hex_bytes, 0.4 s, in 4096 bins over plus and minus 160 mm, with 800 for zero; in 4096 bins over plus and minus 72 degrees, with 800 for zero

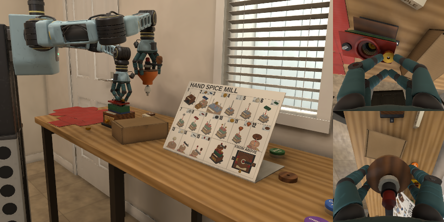R -82 104 1289, 0 100 0, 74 0 67, 76, tips 19 -45 131, 19 47 131, -19 47 131, -19 -45 131. L -226 253 1455, -5 100 -6, 80 0 -59, 18, tips 18 17 131, 19 -18 130, -19 -6 127, -19 6 127. Base. Camera 406, 0 21 98, 100 -1 0

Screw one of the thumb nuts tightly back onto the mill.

7FC7FE8008008008007338008008008008008008008008008008008008527487FB8737FDDB0F79800800800800800800800800800800800800800800800
